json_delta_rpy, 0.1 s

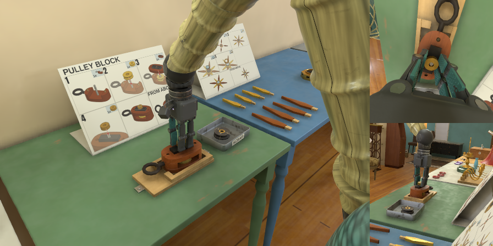R 558 -382 93, 0 0 -100, 87 -50 0, 27. Camera 255 269 569, 35 -79 -50, -92 -40 -1

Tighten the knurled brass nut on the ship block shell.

{"arm": {"rotation": {"roll": 0.1, "pitch": -0.1, "yaw": -9.9}, "grip": 0.01}}
